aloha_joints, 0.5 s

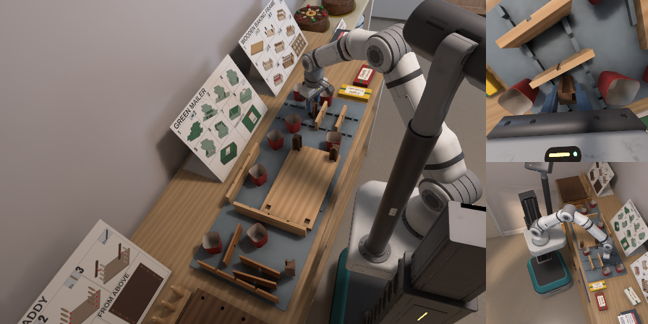R joints -46 40 90 0 50 -11, 470 432 71, 0 0 -100, -84 54 0, 29. Torso joints 512. Base. Camera -515 263 1033, 54 30 -79, 30 -94 -15
[-0.811, 0.703, 1.564, 0.002, 0.872, -0.195, 0.27, 0.512, 0.000, 0.000, 0.000]

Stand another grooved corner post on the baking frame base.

[-0.811, 0.703, 1.564, 0.002, 0.873, -0.195, 0.14, 0.512, 0.000, 0.000, 0.000]
